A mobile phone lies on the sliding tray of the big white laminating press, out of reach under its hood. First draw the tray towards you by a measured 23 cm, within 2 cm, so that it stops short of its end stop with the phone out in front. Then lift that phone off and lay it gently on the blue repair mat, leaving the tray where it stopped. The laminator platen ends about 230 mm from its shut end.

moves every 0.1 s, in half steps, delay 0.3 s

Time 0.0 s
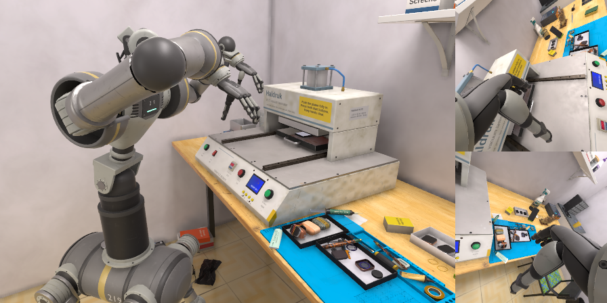C520 R504553459500600500595500468081t513490603i518589604m503590605r489590602l476588586e468511388 L513549562500600500405500533080t513510603i518411604m503411605r489410602l476412586e447557607

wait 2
Li501500500r500509501l500502501
Lm501500500r500536496l502520506
Li502500500m502500500r502554473l505545497
Lr502544457l506551473
L500500500r502520462l504533460
hold
Ll500500488
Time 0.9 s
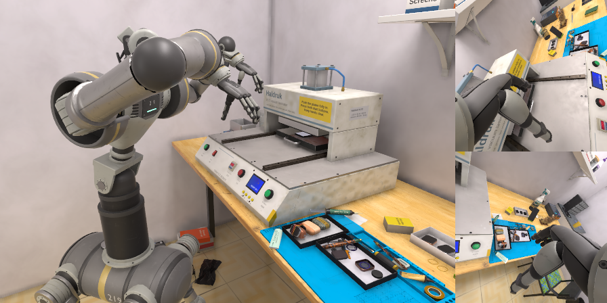C520 R504553459500600500595500468081t513490603i518589604m503590605r489590602l476588586e468511388 L513548562500600500405500533080t513510603i519411604m505411605r490457588l480446589e447557607

Lr500500498l500499496
R498492501 L498492501r500500498l500500498e511510497
R496474501499500498500e493500504 L495476503499500498500e526512491
R496462501e486496506 L496464501r500500498e533504489
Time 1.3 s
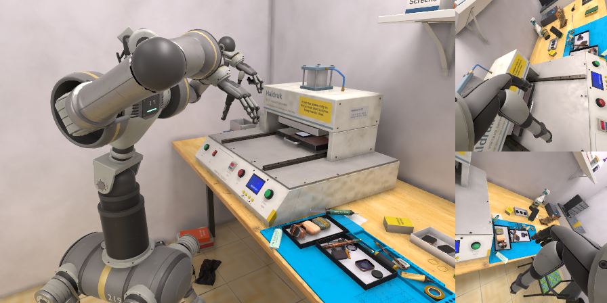C520 R504553459500600500595500468081t513490603i518589604m503590605r489590602l476588586e468511388 L513548562500600500405500533080t513511603i520411604m505411605r491467559l482468552e447557607

R498466501e482494505 L498466499e529494488
R502488499501500502500e491504501 L502486499501500502500e529502486
R509506497e501514498 L509502497e524510489
L507506498501500502500e515510492
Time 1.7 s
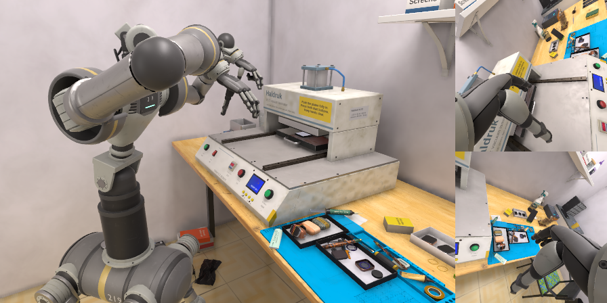C520 R503547460501600499595498468081t513490603i518589604m503590605r489590602l476588586e465510389 L512543562502600499405502533080t513511603i520411604m505411605r492467556l482468550e453558605

hold
L496496501
hold
R498502487 L508510500501498498500t500497501i500506501m500503500
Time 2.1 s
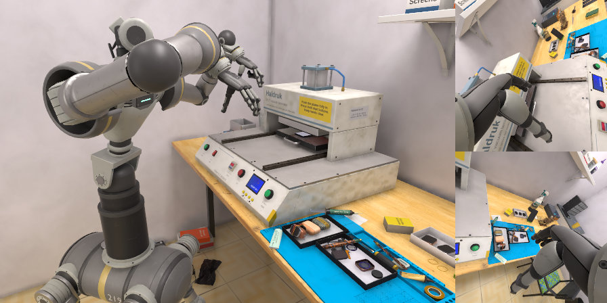C520 R505548459500600500595500468081t513490603i518589604m503590605r489590602l476588586e465511389 L514542561500600500405500533080t513511603i520411604m505411605r492467556l482468550e457560603

R485500466e471484470 L515522507500492492500t500493501i500510501m500507500e479514502
R469494443e449478447 L522538511500486485500t500490501i500511501m500510500e465530500
R459492421e432494429 L533552516502478480500t500489500i500511500m500511500
R455496407e420512419 L543566517501474475500t500490500i500510500m500511500
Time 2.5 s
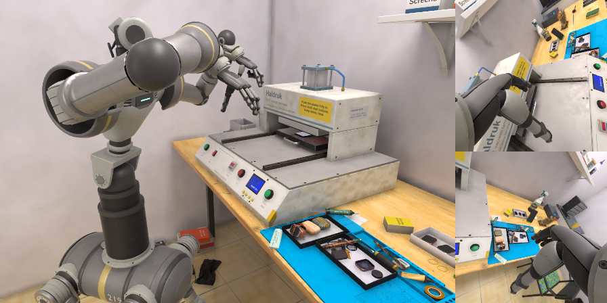C520 R504547458500600500595500468081t513490603i518589604m503590605r489590602l476588586e463510386 L515544562501600500405501531080t513509604i520415605m505412605r492467556l482468550e455561603

R453496400e408522418 L547570517502474473500t500490500i500511500m500511500
R451492401e398522423 L547570518502474473500t500489500i500510500m500511500e463568472
R449492401 L544568520502474473500t500488500i500511500m500511500e466568467
R451496399 L546570520502472473500t500489500i500505500m500511500
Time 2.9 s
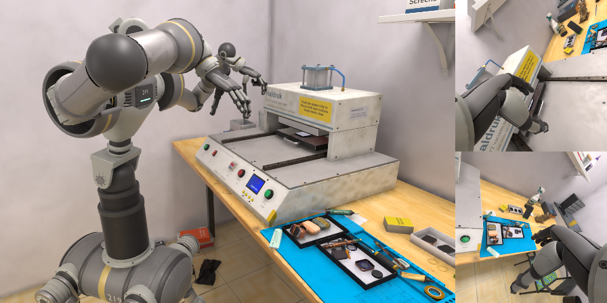C520 R495546440500600500595500468081t513490603i518589604m503590605r489590602l476588586e446511370 L523556565516599502402516516056t513496604i520429606m505426605r492467556l482468550e447573601

R453496400 L547572518504472474500t500490500i500506500m500505500
R453494400 L547570518502472473500t500497500m500505500
R451494401 L546570520502474473500t500497500m500503500
R453494402 L546570520502474473500t500495499i500504499m500504499r500499499l500500499
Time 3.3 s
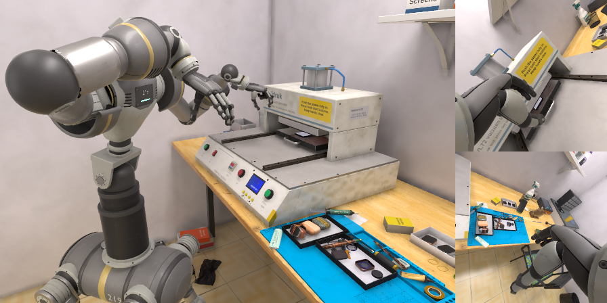C520 R485545419500600500595500468081t513490603i518589604m503590605r489590602l476588586e421518356 L533570570534594509406534497031t513483605i520440606m505439605r492467556l482468550e440586594

R454494404 L547570518504472474500t500499500i500501500m500501500
R461496417 L547568518504472474500t500499500
R471498439 L545568518504474474500t500501500
R482498463 L540560514503478478500l500500501
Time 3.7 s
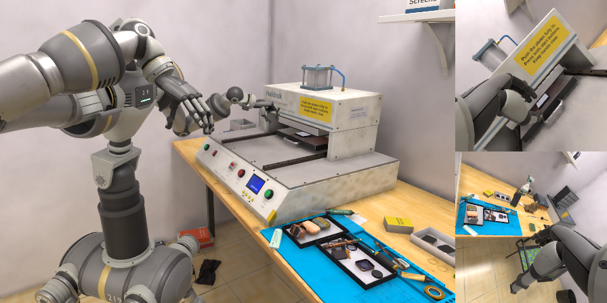C520 R475544398500600500595500468081t513490603i518589604m503590605r489590602l476588586e395526352 L543585574548586518416551480021t513477604i520444605m505443605r492466555l482468550e437599582

R493498483 L530544511501484484500
L517526507501490490500
hold
hold
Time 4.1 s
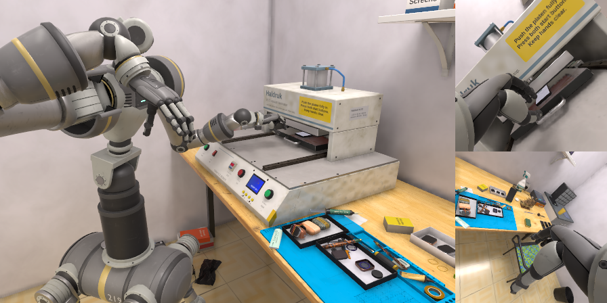C520 R469543387500600500595500468081t513490603i518589604m503590605r489590602l476588586e385530353 L553598577558577528431564468022t513478604i520444606m505443605r492466555l482468550e438610565

hold
L502500501
L504502501
L511512505
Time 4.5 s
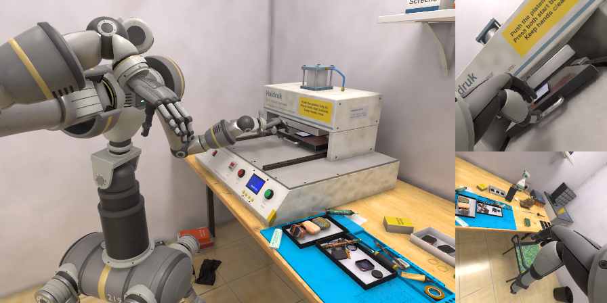C520 R469543386500600500595500468081t513490603i518589604m503590605r489590602l476588586e385530353 L554600578559575530434567466022t513478604i520444606m505443605r492466555l482468550e438611563

L518524510
L525534514500498500500
L529538515t500499500i500503500m500502500
L525532514t500496500i500506500m500505500
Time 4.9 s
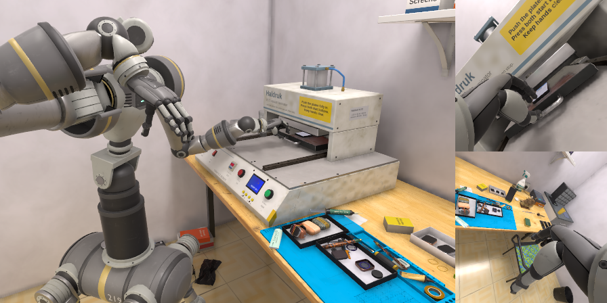C520 R469543387500600500595500468081t513490603i518589604m503590605r489590602l476588586e385530353 L556603579559575530434567466022t513478604i520444606m505443605r492466555l482468550e440611562

L518524510i500506500m500505500
L509512505t500496501i500506500m500505500
Lt500497501i500506500m500505500
Lt500496500i500506500m500505500
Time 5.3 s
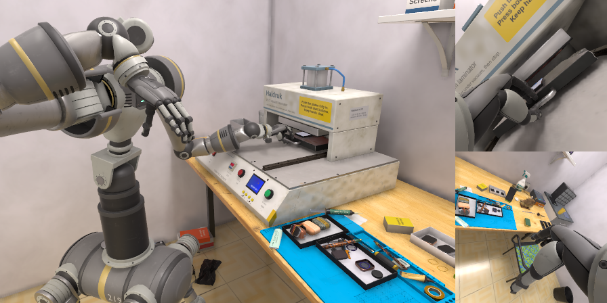C520 R469543387500600500595500468081t513490603i518589604m503590605r489590602l476588586e385530353 L561609582559575531434567465015t513475604i520449606m505447605r492466555l482468550e443611560

Lt500494500i500507500m500505500
Lt500493500i500502499m500506500
L498500499t500493498i499506498m500503498l501500499
L485500493t502481492i497512495m499508495r500500498l501499498
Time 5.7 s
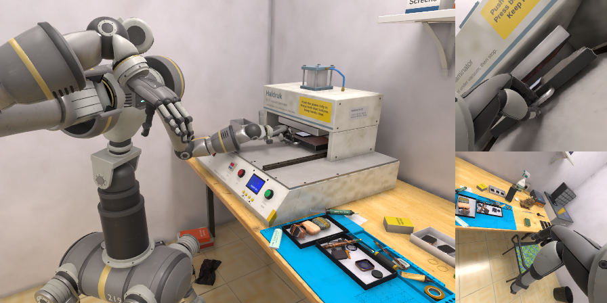C520 R469543387500600500595500468081t513490603i518589604m503590605r489590602l476588586e385530353 L562610582559574531434567465007t513472605i521453607m505452606r492466555l482468550e444611560

L471500485t504470484i495519492m499514491
L447498473t504469483i494521490m499517490r500500498l501500498
L429498464i494521490m500517490r500500498l500500498e432510483
L415496457r500500498e417508477
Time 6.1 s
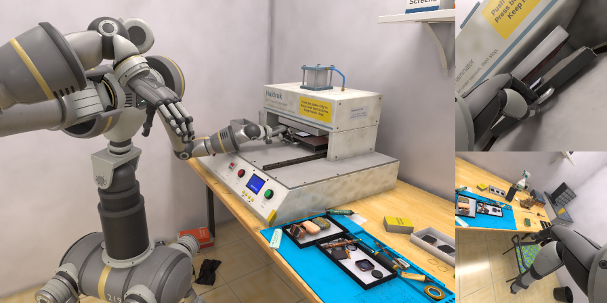C520 R469543387500600500595500468081t513490603i518589604m503590605r489590602l476588586e385530353 L560610581559575531434567465003t513469605i521453606m505452606r492466554l482467549e443612560

L406496452t504470483r500500498l500500498e410506473
L404496450r500500498e404494492
L404496450e404480513
L404496450m498515491r500500498l501499498e407472518
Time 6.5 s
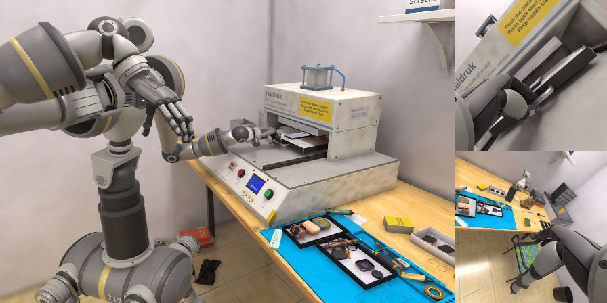C520 R469543387500600500595500468081t513490603i518589604m503590605r489590602l476588586e385529353 L543611573559575531434567465001t513468604i520454606m506454605r492466551l482467547e425614554

L406496450e412466521
L415496455e423462527
L428496461t502476489i496515494m499511494r500500499l500500499e435464526
L446496471t501491497i499505498m499504498l500501500e454474513
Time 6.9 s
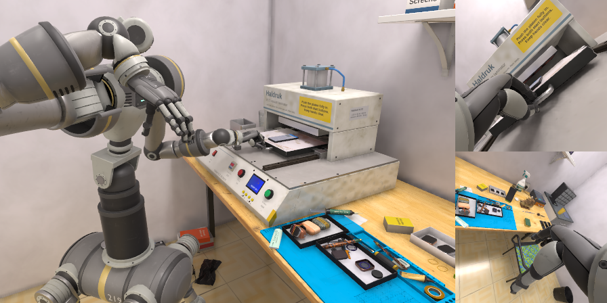C520 R469543387500600500595500468081t513490603i518589604m503590605r489590602l476588586e385529353 L524611562559575531434567465001t513468604i520455606m506454605r492466549l483466545e406609557

L464496481t500499500i500499500m499499500r500500501l500500501e473480513
L482498490t500500499m499499500r500500501e488488511
Li500499500m500499500e496496505
Lt500499499i500499499m500499499
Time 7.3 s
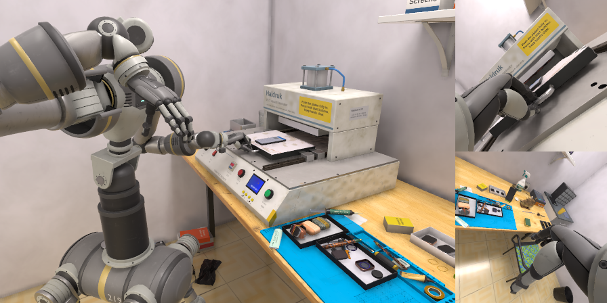C520 R469543386500600500595500468081t513490603i518589604m503590605r489590602l476588586e385529353 L512610556559575531434567465004t513470605i521454606m506454605r492466549l482467544e396603561

Lt500501499i500497499m500497499
Lt500505500i500491499m500493499r500500502l500500501
Lt500509500i499489499m499491500r500500503
Lt500507500i499493500m499494501r500500503l500500501
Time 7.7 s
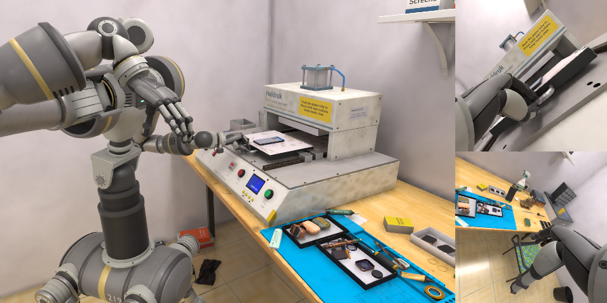C520 R469543386500600500595500468081t513490603i518589604m503590605r489590602l476588586e385530353 L511610556559574531434567465008t513472604i521452606m506452605r492466550l482466545e395602562

Lt500501500i500499500m499498501r500500504l500500501
L499494498500494500500t500502500i500498500m500497500r500500502l500500501
L497486497500484500500t500503500i500496500m500496500r500500502l500500501e516516482
L497476495500474500500i500496500l500500501e536524486
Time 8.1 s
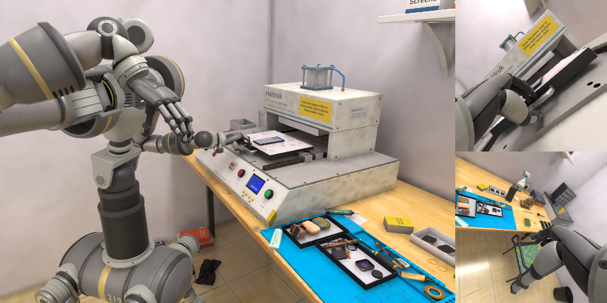C520 R469543386500600500595500468081t513490603i518589604m503590605r489590602l476588586e385530353 L511610556559575531434567465023t513479604i520443605m505444605r492466553l482466546e395602562

L497470495500466500500t500501500i500499500m500499500l500500501e553528491
L501470496498462501500t500503500i500497500m500496500l501501503e565536478
L506474500493462502500t500507500i500494500m500493500e577536475
L515480505487464502500t500510500i500490500m500490500l500500501e581534468
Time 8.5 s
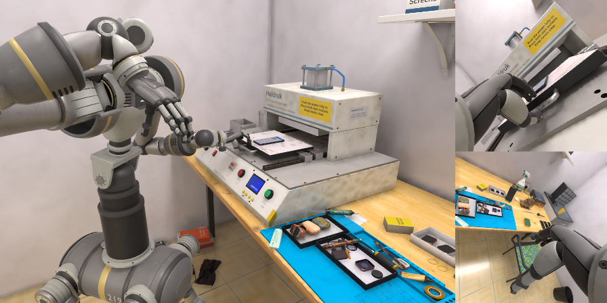C520 R469543387500600500595500468081t513490603i518589604m503590605r489590602l476588586e385529353 L510606555553575541441567454029t513482604i520440605m505440605r492466555l482466548e402607559

L524484511482466503500t500511500i500489500m500489500l500500501e580532456
L525486514480468504500t500511500i500489500m500489500e578532430
L526486512480468504500t500512500i500489500m500489500e579526426
L528488513480468504500t500512500i500491500m500489500
